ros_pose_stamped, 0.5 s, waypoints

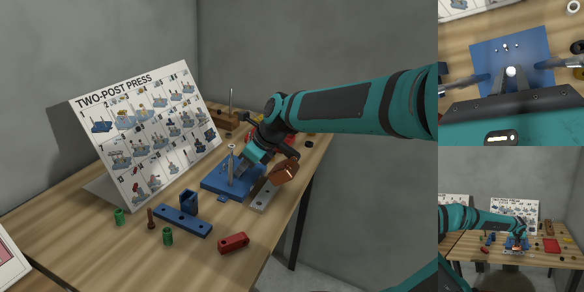R 353 -316 38, 46 -13 -88, -28 -96 0, 20. Camera 245 383 530, 20 -84 -51, -97 -24 1
pose: {position: {x: 0.3532, y: -0.3162, z: 0.0378}, orientation: {x: 0.960, y: -0.135, z: 0.243, w: 0.034}}
gripper: {position: 0.0197}

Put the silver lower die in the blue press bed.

pose: {position: {x: 0.3529, y: -0.3157, z: 0.0373}, orientation: {x: 0.960, y: -0.135, z: 0.242, w: 0.034}}
gripper: {position: 0.0307}
